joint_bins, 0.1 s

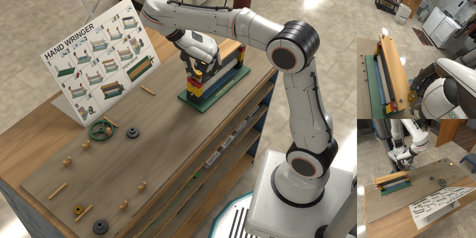R joints 16 17 89 -70 132 96, 467 -212 191, 0 0 -100, -94 -34 0, 25, tips 15 44 176, 35 93 178, 8 87 176, -14 60 80, -31 59 73. Torso joints 410. Camera 212 754 1172, 20 -59 -78, -94 -33 1

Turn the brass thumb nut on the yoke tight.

128 128 128 128 128 128 72 128 128 128 128 128 128 128 128 128 128 127 130 128 127 129 128
